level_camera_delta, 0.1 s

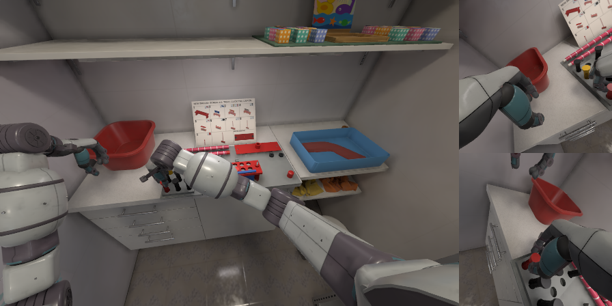R -315 581 445, 1 100 0, -76 1 65, 22, tips 21 36 153, 30 79 155, 6 78 154. L -535 459 430, 0 100 -1, 13 -1 -99, 43, tips 21 -26 153, 30 -89 155, 6 -90 154. Base. Head -8 42. Camera 1551, 0 67 74, 100 0 0

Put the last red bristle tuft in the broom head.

R500493500500500500485t501511498i500492498m500496499 L500500500500500500499t500500500i500500500m500500500 B500500500
